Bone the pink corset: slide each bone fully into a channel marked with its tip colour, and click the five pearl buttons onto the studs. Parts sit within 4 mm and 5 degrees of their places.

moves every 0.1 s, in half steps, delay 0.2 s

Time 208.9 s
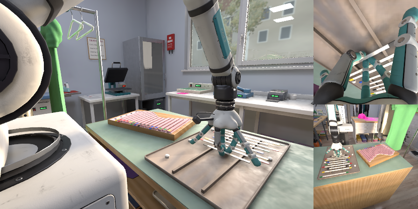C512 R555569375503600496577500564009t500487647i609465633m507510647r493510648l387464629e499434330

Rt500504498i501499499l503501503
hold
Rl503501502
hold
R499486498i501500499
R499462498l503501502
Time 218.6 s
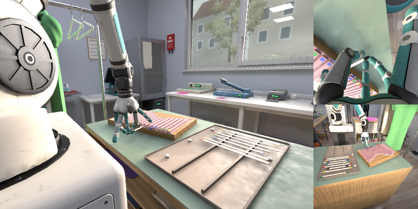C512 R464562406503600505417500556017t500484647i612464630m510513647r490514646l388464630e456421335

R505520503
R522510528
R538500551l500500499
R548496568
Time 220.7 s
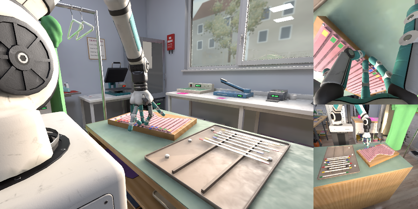C512 R483556420504600504427500568017t500484647i612463629m510513647r490513647l391465633e465427341

R562498477500538500500
R562498477500538500500
R564498477498538499500
R564496477498538499500
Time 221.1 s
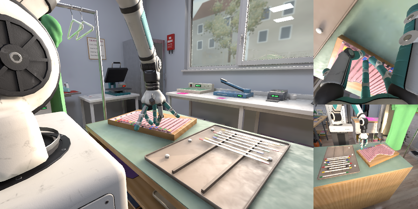C512 R497556416504600503449499586017t500484647i612463629m510513647r490513647l391465633e470427340

R563496479501536498500
R564498477501536498500
R564498477500538500500
R564498477500538500500
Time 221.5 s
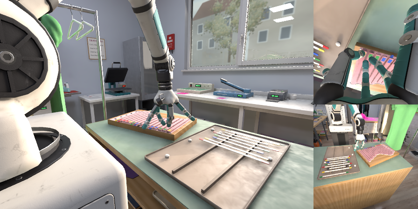C512 R511556412505600501474500597017t500484647i612463629m510513647r490513647l391465633e476428339

R564498477501538498500
R564498477501538498500
R563496479500538500500
R562498477500538500500
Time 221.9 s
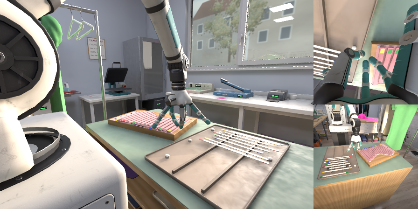C512 R525556407505600500502500600017t500484647i612463629m510513647r490513647l391465633e482429338

R562498477500536500500
R564498477500536500500
R564498477501538498500
R563498479501538498500
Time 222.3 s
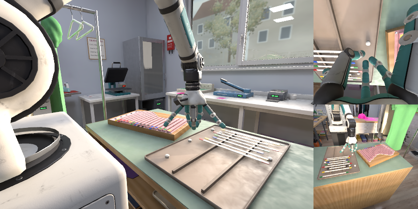C512 R538555403504600498530500596017t500484647i612463629m510513647r490513647l391465633e488432337

R563496479500538500500
R564498477500538500500
R562498477501536498500
R559498478501534498500
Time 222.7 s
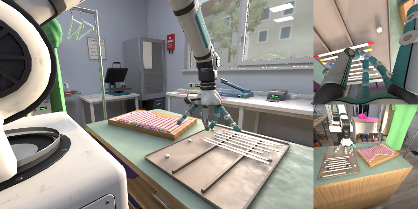C512 R552555399504600497555500583017t500484647i612463629m510513647r490513647l391465633e495436337

R550496482500530500500
R535498486500524500500
R519498490501514498500
R510498494
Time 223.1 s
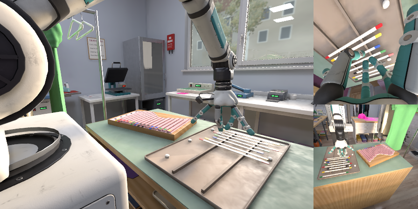C512 R563555395503600496574501568017t500484647i612463629m510513647r490513647l391465633e500439336

R505498495
R503498497500500500500
hold
hold
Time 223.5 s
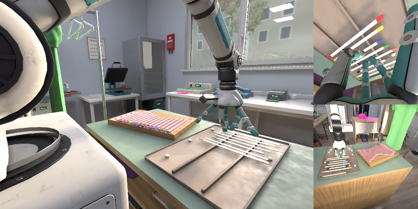C512 R566555394504600496576500565017t500484647i612463629m510513647r490513647l391465633e501440336

hold
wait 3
R493510478
R484522457
R477532438
